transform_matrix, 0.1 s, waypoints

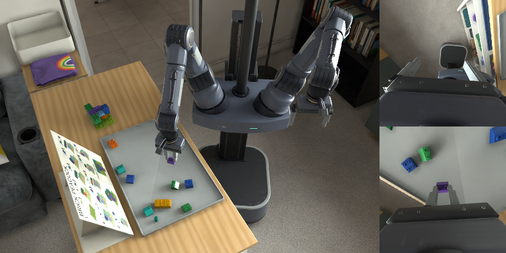R 417 -299 88, 0 1 -100, -24 -97 -1, 24. L 387 219 309, 0 0 -100, 0 -100 0, 110. Base. Camera 1352 -136 1348, -66 -6 -75, -7 100 -1
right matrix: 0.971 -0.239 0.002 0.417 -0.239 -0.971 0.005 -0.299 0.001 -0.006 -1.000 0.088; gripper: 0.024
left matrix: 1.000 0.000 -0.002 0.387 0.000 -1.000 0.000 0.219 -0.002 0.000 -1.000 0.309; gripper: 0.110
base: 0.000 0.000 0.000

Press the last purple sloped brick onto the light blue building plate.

right matrix: 0.926 -0.379 -0.003 0.399 -0.378 -0.926 0.005 -0.323 -0.004 -0.004 -1.000 0.094; gripper: 0.001
left matrix: 1.000 0.000 -0.001 0.387 0.000 -1.000 0.000 0.220 -0.001 0.000 -1.000 0.309
base: 0.000 0.000 0.001
